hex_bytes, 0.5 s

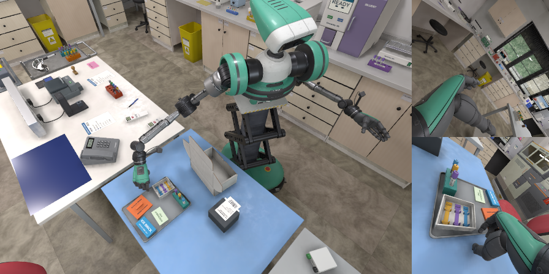R -319 1052 592, 0 100 -2, 14 -2 -99, 15, tips 15 26 124, 15 70 126, 6 44 74, -10 40 66, -22 39 60. L 808 847 747, -19 6 -98, -97 -15 18, 96, tips 15 12 123, 21 -106 124, 4 -106 125, -13 -107 122, -28 -104 102. Base. Camera 1070, -1 75 66, 100 2 0

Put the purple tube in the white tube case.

7D97807FB83980A833DF08008008008037D17F1800800800800800800800800800800800800800800800000800800800800800800800800800800800800800800800800800800
